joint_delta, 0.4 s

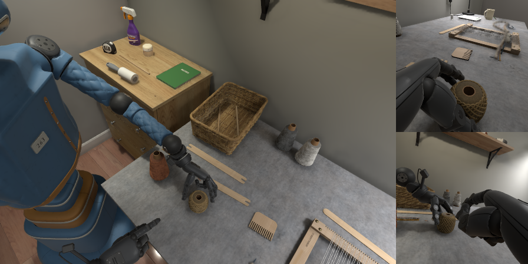R joints 30 78 -56 112 -137 -13 -132, 491 -272 117, 32 64 -69, 81 20 56, 0, tips 35 77 94, 29 110 121, 6 40 65, -13 37 59. L joints 58 -2 -55 55 34 -38 60, 662 -118 52, 0 -65 -76, -100 0 0, 89, tips 17 6 123, 28 -98 125, 6 -101 125, -13 -40 67. Torso joints 308. Camera 632 -496 822, 2 68 -74, 100 1 4

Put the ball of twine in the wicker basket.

Rt500500500i500500500m500500500r500500500 L513489457458509538527496t500495501i500499500m500503500r500500500
